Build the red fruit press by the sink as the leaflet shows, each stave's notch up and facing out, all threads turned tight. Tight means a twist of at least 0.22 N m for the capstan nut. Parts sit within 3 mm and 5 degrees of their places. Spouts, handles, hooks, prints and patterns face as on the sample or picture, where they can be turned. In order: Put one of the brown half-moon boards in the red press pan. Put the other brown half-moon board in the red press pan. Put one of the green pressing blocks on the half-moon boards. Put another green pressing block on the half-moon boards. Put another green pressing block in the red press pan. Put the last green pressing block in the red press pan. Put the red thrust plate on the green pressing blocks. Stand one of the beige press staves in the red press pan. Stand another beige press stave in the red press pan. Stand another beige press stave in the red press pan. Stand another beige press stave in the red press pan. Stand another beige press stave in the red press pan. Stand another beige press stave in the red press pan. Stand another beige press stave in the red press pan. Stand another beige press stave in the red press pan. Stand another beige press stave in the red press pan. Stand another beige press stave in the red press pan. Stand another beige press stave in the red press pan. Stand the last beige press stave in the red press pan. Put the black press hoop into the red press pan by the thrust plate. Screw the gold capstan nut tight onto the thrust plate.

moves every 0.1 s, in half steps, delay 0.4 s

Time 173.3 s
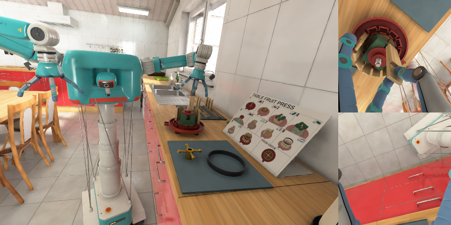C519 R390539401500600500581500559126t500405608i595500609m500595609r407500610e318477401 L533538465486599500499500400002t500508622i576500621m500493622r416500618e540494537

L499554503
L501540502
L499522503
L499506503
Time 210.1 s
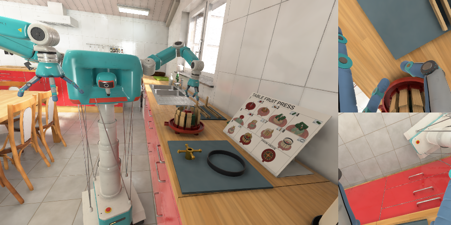C519 R390539402500600500581500559126t500405608i595500609m500595609r407500610e318477401 L543556534494599513594501535028t500521623i591500613m500479623r404500608e513475586

L546504626500512500500
L546504624502510499500i502500498
L548504625502510499500e506520511
L546506619500510500500
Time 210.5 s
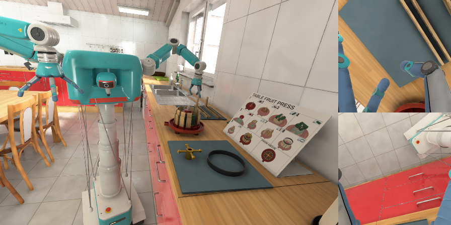C519 R390539402500600500581500559126t500405608i595500609m500595609r407500610e318478401 L554557561496599513596501528028t500521623i594500611m500479623r404500608e503471592

L537520599500508500500i502500498
L526532571502506499500
L516538539502506499500
L506536515i502500498
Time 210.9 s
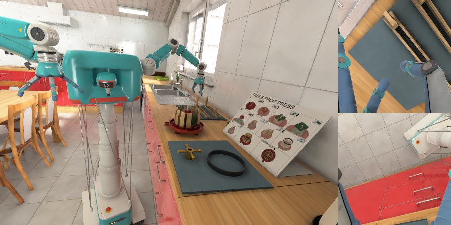C519 R390539401500600500581500559126t500405608i595500609m500595609r407500610e318477401 L564558588497599514598500521028t500521623i593500611m500479623r404500608e502473594

L500522504
Li502500498
L500498500i502500498
hold
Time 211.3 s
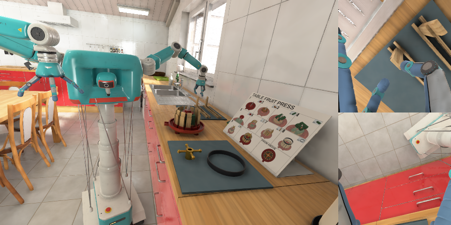C519 R390539402500600500581500559126t500405608i595500609m500595609r407500610e318477401 L571565604497599514599501516028t500521623i592500612m500479623r404500608e508478593

L500500500t500497500i506500495m500504500
L500508500499502498500t500496500
L500516500499504498500m500505500
L500518500t500496500m500505500
L502518499t500496500m500505500
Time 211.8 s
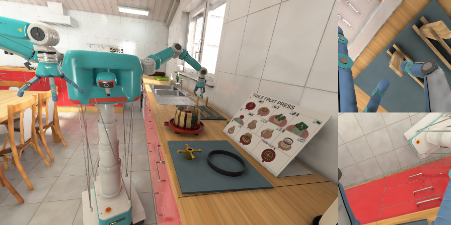C519 R390539402500600500581500559126t500405608i595500609m500595609r407500610e318477401 L571568604498599514599500515028t500521623i590500614m500479623r404500608e509479593

L500514500t500496500m500505500
L501510502t500496500m500505500
Lt500496500m500505500
Lt500496500m500505500
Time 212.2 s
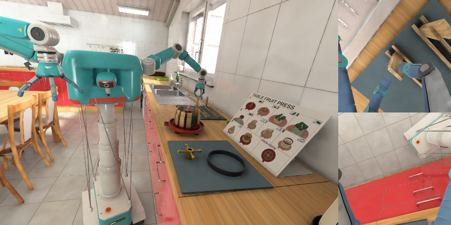C519 R390539402500600500581500559126t500405608i595500609m500595609r407500610e318477401 L571571604499599514599500514020t500517623i596500609m500484623r404500608e510480592

L498498501t500496501m500505500
Lt500496500m500506499
Lt500495497i499500501m500509495r501500501
L498494501t500489492i497500503m500518488r503500503
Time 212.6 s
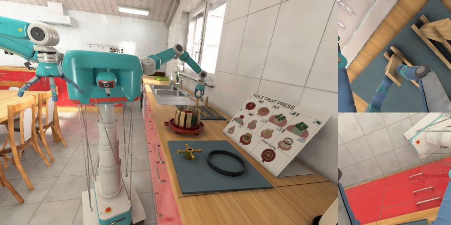C519 R390539402500600500581500559126t500405608i595500609m500595609r407500610e318477401 L571574604499599514599499514009t500512623i596500608m500489623r404500608e511481592

L500474500t500484488i494500505m500524481r506500505
L499450498500502500500i493500505m500522483r507500505e477488513
L495432487500514500500t500484490i494500505m500523484r506500505e466482517
L492424467500532500500i495500504r505500504e461476516
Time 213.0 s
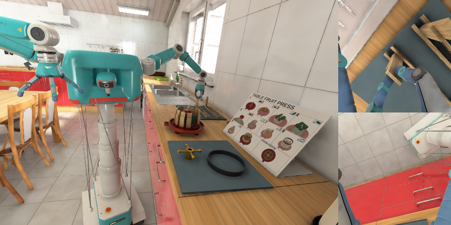C519 R390539402500600500581500559126t500405608i595500609m500595609r407500610e318477401 L571574604499599514599499514004t500510624i596500609m500492624r404500609e511481592

L485436431501558502500i494500504r506500504e459476515
L477456398499580503500
L475468381498592501500
L473472382498598501500i496500502r504500502
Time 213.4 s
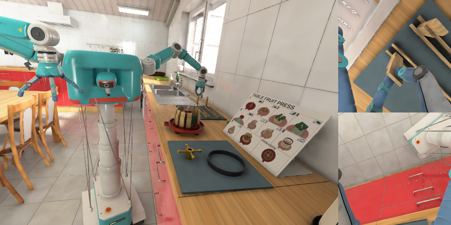C519 R390539402500600500581500559126t500405608i595500609m500595609r407500610e318477401 L571565603499599514600499509002t500509622i589500614m500493622r411500614e507478594

L475474388500600500500i496500502r504500502e490502508
L477474391500600500500i495500502r505500502e498510507
L478476395499598503500e508512504
L477478398499598503500i496500502r504500502e516514498
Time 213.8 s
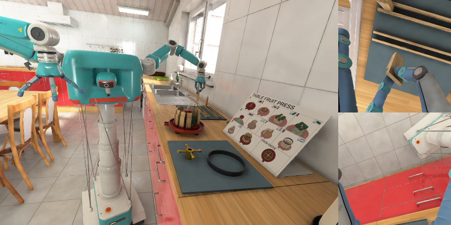C519 R390539402500600500581500559126t500405608i595500609m500595609r407500610e318477401 L567554583506599513590500457002t500509622i584500618m500493623r416500618e499474596

L479478397498598501500e521514494
L478476401498598501500e528516490
L479476403501600502500e539518484
L478476401501600502500e546518479
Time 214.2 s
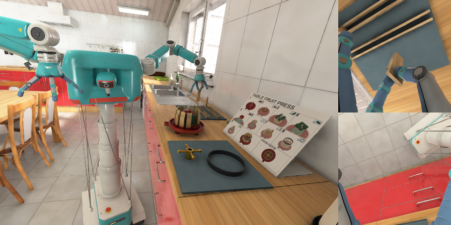C519 R390539402500600500581500559126t500405608i595500609m500595609r407500610e318477401 L561549560513599506537500407002t500509622i578500620m500493623r422500620e498475598

L480478401498600501500e551520470
L480478401498600501500
L480476401500600500500
L479476397500600500500
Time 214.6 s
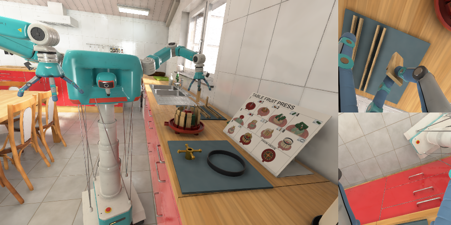C519 R390539402500600500581500559126t500405608i595500609m500595609r407500610e318477401 L557544538513599495465500406002t500509622i576500622m500493623r424500622e504478596

L478476395501600502500
L478474393501600502500
L478474389498600501500
L476474383498600501500
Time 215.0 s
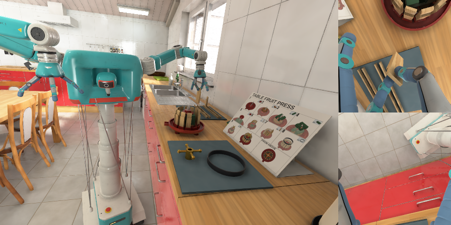C519 R390539402500600500581500559126t500405608i595500609m500595609r407500610e318477401 L552540516507599488411500454002t500509622i576500622m500493623r424500622e516481588

L475474381500594500500
L476478383500590500500e537512375
L481500407500572500500
L485524435500552500500
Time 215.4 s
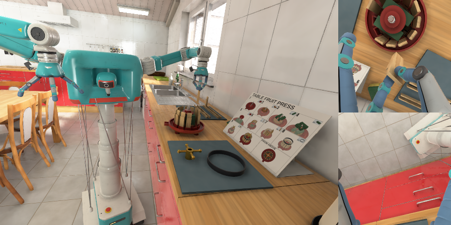C519 R390539402500600500581500559126t500405608i595500609m500595609r407500610e318477401 L547535493496599487404500527002t500509622i576500622m500493623r424500622e529485570

L491548471500528500500
L497560492
L498566501
L499566503
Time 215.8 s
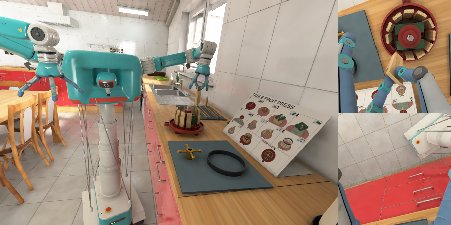C519 R390539401500600500581500559126t500405608i595500609m500595609r407500610e318477401 L542531469489599492439500579002t500509622i576500622m500493623r424500622e538488545

L501566502
L501564502
L499554503
L499542503
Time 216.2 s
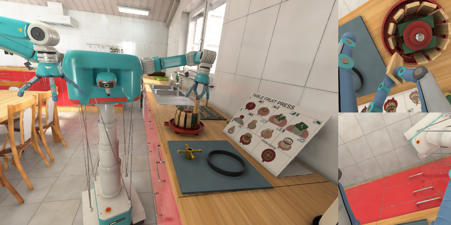C519 R390539402500600500581500559126t500405608i595500609m500595609r407500610e318477401 L541544465488599494449499586002t500509622i576500622m500493623r424500622e539493541

L499524503
hold
hold
L498496501
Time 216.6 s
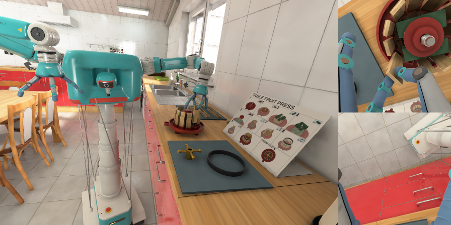C519 R390539401500600500581500559126t500405608i595500609m500595609r407500610e318477401 L541558465488599493449500586002t500509622i576500622m500493623r424500622e540497541

hold
L498502501496500500500
L500506500494498500500
L501508502
L499508503
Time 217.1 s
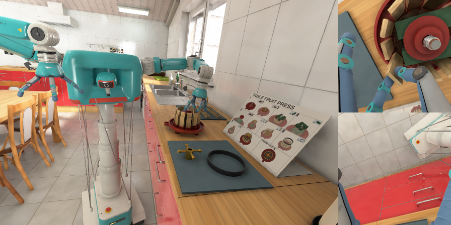C519 R390539401500600500581500559126t500405608i595500609m500595609r407500610e318477401 L541561465488599493449500586002t500509622i576500622m500493623r424500622e540499541

L499510503
L498510501
L498510501
L499508503
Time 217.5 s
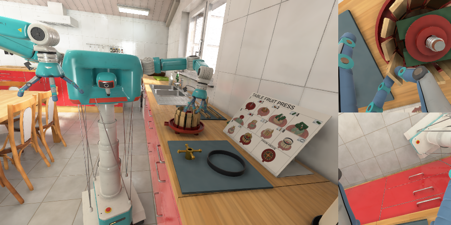C519 R390539402500600500581500559126t500405608i595500609m500595609r407500610e318477401 L541563465488599490448502586002t500509622i576500622m500493623r424500622e540499542

L501508502
L501508502
L498508501e500496494
L498504501
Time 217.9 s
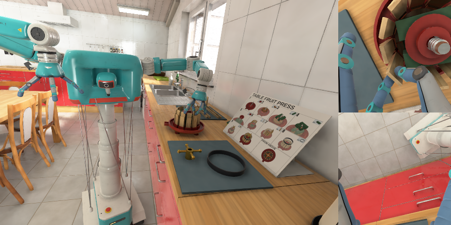C519 R390539401500600500581500559126t500405608i595500609m500595609r407500610e318477401 L541565465488599490448502585002t500509622i576500622m500493623r424500622e540500541

hold
hold
hold
Lt500492495m500512493
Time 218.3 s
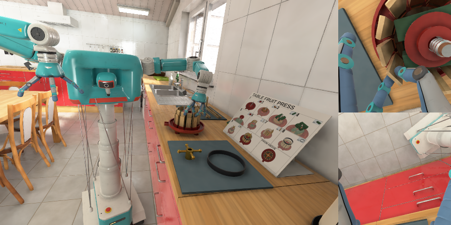C519 R390539402500600500581500559126t500405608i595500609m500595609r407500610e318477401 L541568465488599491448502585002t500509622i576500622m500493623r424500622e540500541

Lt500499500m500501500
L499496503t500502500m500499500
Lt500503500m500497500
L498494501t500503499m500497499
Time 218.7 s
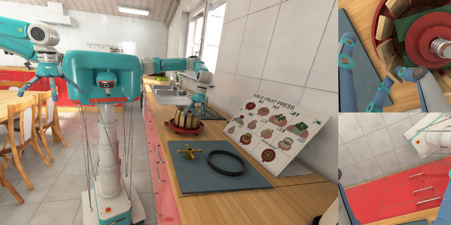C519 R390539402500600500581500559126t500405608i595500609m500595609r407500610e318477401 L541568465488599490448502586002t500509622i576500622m500493623r424500622e540500541

L500488500t500508500i506500497m500490500r494500497
L500470500t500509500i512500493m500489500r488500493
L500450504500498500500t500506500i514500492r486500492
L504434516500486500500t500503500i511500493r489500493
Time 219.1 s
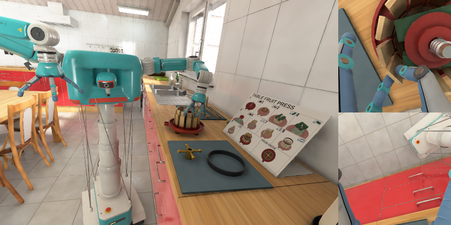C519 R390539402500600500581500559126t500405608i595500609m500595609r407500610e318477401 L541568465488599490448502585007t500511623i576500622m500491623r424500622e540500541

L511432534500470500500i510500493r490500493
L524454570500448500500t500501501i505500496r495500496
L534480603500430500500
L541496621500414500500i503500497r497500497
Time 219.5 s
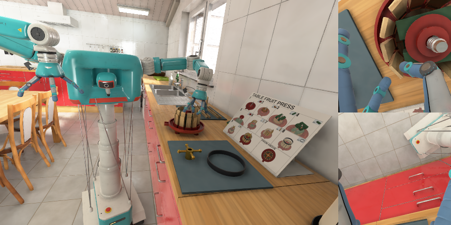C519 R390539401500600500581500559126t500405608i595500609m500595609r407500610e318478401 L541562465488599490448502585025t500520623i586500617m500482623r414500617e540498542

L542502625500406500500i503500498r497500498
L540504620500402500500
L538502614500400500500
L537502612500400500500
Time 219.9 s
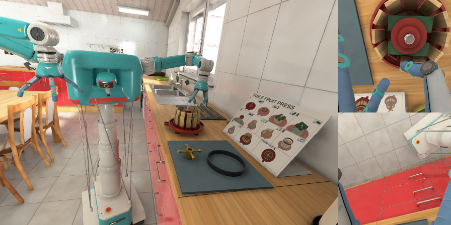C519 R390539401500600500581500559126t500405608i595500609m500595609r407500610e318478401 L546553478492599487421502562028t500521623i594500611m500480623r406500611e536492557

L538502609500400500500
L537504606503400501500e457482544
L536502602503402501500
L536502602500402500500
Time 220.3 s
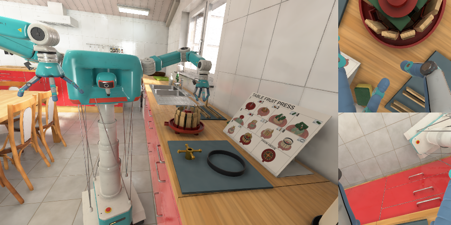C519 R390539402500600500581500559126t500405608i595500609m500595609r407500610e318478401 L555554504502599484400501495028t500521623i595500609m500480623r405500609e525484577

L536502604500400500500
L536502602500400500500
L536502602500400500500e485492510
L536502602499400498500
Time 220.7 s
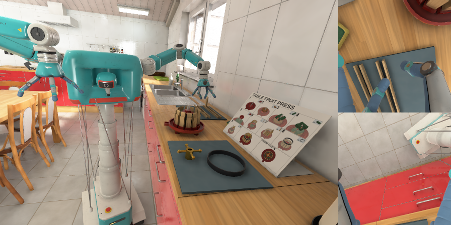C519 R390539402500600500581500559126t500405608i595500609m500595609r407500610e318478401 L563555526511599490430501429028t500521623i596500609m500480623r404500609e516480587

L536502604501400497500
L538502608502400499500
L540502607500400500500
L542504613500402500500
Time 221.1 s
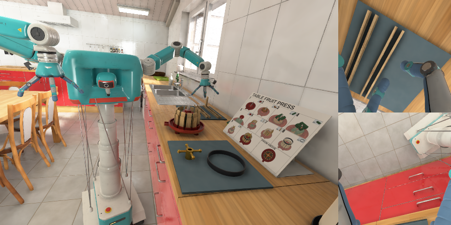C519 R390539402500600500581500559126t500405608i595500609m500595609r407500610e318477401 L572556549514599500496500400028t500521623i596500609m500480623r404500609e510476590

L541504617500404500500
L540502613501408497500
L539502611501414497500
L536514598500426500500
